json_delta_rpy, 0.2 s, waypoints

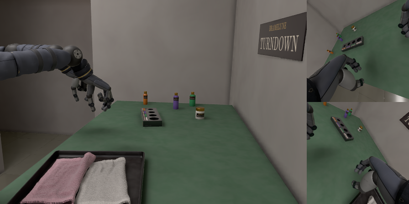R 714 -195 159, -4 0 -100, 98 21 -4, 27, tips 15 26 124, 24 68 125, 6 68 125, -10 40 66, -21 39 59. L 669 7 159, -3 -1 -100, -98 -21 3, 26, tips 15 -26 124, 23 -67 126, 7 -68 125, -10 -40 66, -22 -39 60. Base. Camera 567 -1220 404, 33 92 -21, 94 -34 1

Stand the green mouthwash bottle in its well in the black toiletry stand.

{"right": {"position": {"x": 1.8, "y": 0.5, "z": -0.7}, "rotation": {"roll": 0.2, "pitch": -0.3, "yaw": 0.1}, "thumb": {"thumb_x": -0.1, "thumb_y": -0.2, "thumb_z": 0.2}, "index": {"index_x": 0.2, "index_y": 0.5, "index_z": 0.1}, "middle": {"middle_x": -0.1, "middle_y": 0.7, "middle_z": -0.2}, "ring": {"ring_x": 0.0, "ring_y": 0.0, "ring_z": 0.3}, "little": {"little_x": 0.2, "little_y": 0.0, "little_z": 0.0}}, "left": {"position": {"x": 2.4, "y": 0.3, "z": -0.4}, "rotation": {"roll": 0.0, "pitch": 0.1, "yaw": 0.1}, "grip": 0.28, "thumb": {"thumb_x": -0.2, "thumb_y": 0.4, "thumb_z": 0.3}, "index": {"index_x": 0.4, "index_y": -0.3, "index_z": -0.1}, "middle": {"middle_x": -0.6, "middle_y": -0.5, "middle_z": -0.3}, "ring": {"ring_x": -0.1, "ring_y": -0.5, "ring_z": -0.8}, "little": {"little_x": 0.3, "little_y": -0.5, "little_z": -0.3}}, "base": {"forward": 41.5, "left": 0.7, "turn_left": 2.1}}
